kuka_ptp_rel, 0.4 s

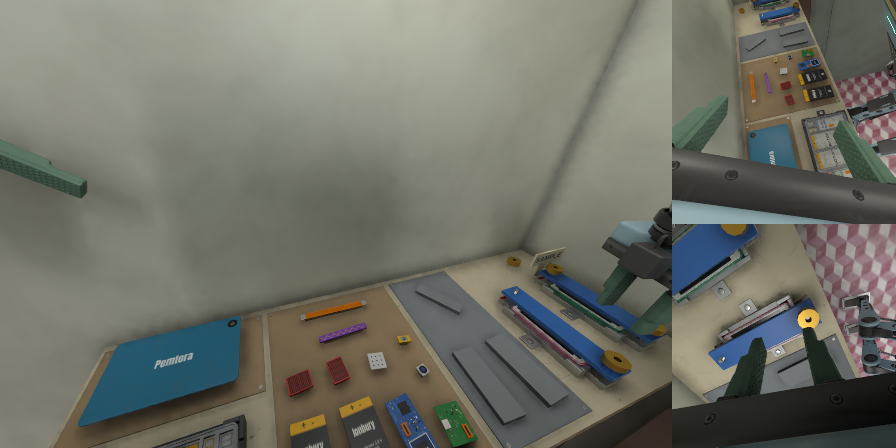R joints 100 78 -44 111 -86 115 127, 419 -451 113, 2 -1 -100, -100 8 -2, 39. L joints 106 60 -25 112 -51 90 -40, 404 227 298, 8 -81 -58, -95 12 -29, 110. Torso joints 350. Base. Camera 224 -9 393, 87 -9 -49, -10 -100 0

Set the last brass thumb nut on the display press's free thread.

R: PTP_REL {A1 15.81, A2 -4.70, A3 -13.93, A4 -9.32, A5 -3.35, A6 -0.09, A7 -48.55}
L: PTP_REL {A1 0.17, A2 -0.10, A3 -0.03, A4 -0.06, A5 -0.02, A6 0.06, A7 0.10}
